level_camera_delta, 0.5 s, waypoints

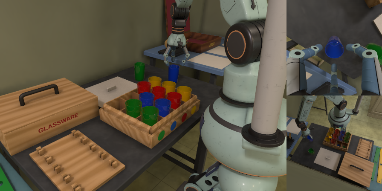R 173 368 1092, 0 100 0, -89 0 46, 71, tips 0 -43 146, 38 22 147, -38 22 146. Base. Camera 482, 1 46 89, 100 -3 0

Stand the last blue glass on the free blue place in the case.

R500513500500500500501t500500500i500501500m500501500
